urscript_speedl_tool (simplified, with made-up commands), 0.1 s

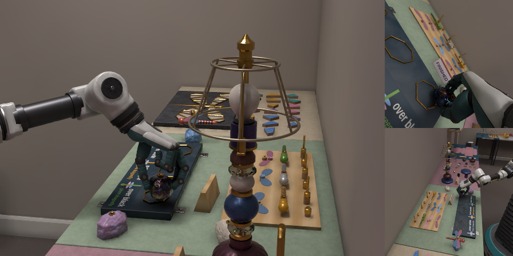R -67 461 1064, 3 98 -20, 99 0 16, 40, tips 15 18 124, 24 74 125, 6 73 125, -10 43 56, -22 42 51. Base. Camera 526, 0 30 95, 100 0 0

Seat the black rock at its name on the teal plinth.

speedl(in_tool([0.086, -0.023, -0.018, 0.07, 0.03, 0.51]), a=5)
rq_move(187)
set_thumb([0.000, 0.000, 0.000])
set_index([0.000, 0.000, 0.000])
set_middle([0.000, 0.000, 0.000])
set_ring([0.000, 0.000, 0.000])
set_little([0.000, 0.000, 0.000])
set_base([0.000, 0.000, 0.00])
